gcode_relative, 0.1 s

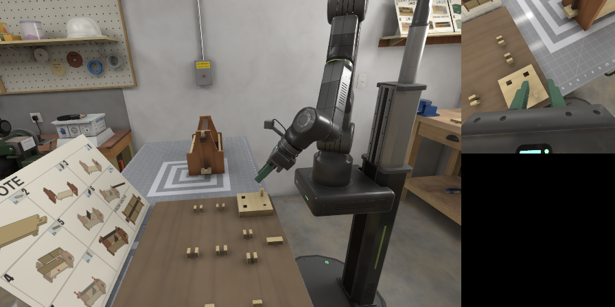R 372 172 102, 58 -24 -78, -39 -92 0, 33. Base. Camera 479 835 453, -2 -93 -38, -100 4 -5

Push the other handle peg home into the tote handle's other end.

G91 G1 X-4.4 Y3.4 Z-2.9 A-0.2 B0.3 C1.5 S32.6
